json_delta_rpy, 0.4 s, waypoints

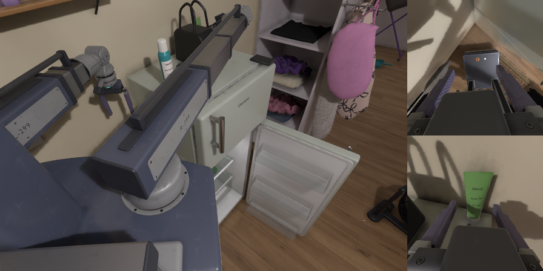R 936 -313 1355, 54 75 -39, 81 -58 0, 69. L 495 56 1210, 0 0 -100, 0 -100 0, 80. Camera -216 -291 1739, 71 1 -70, -4 -100 -6

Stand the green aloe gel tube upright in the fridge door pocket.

{"right": {"position": {"x": 14.9, "y": 21.2, "z": 0.4}, "rotation": {"roll": -0.1, "pitch": 0.0, "yaw": -0.1}}, "left": {"position": {"x": -0.1, "y": -0.1, "z": 0.2}, "rotation": {"roll": 0.0, "pitch": -0.1, "yaw": 0.0}}}
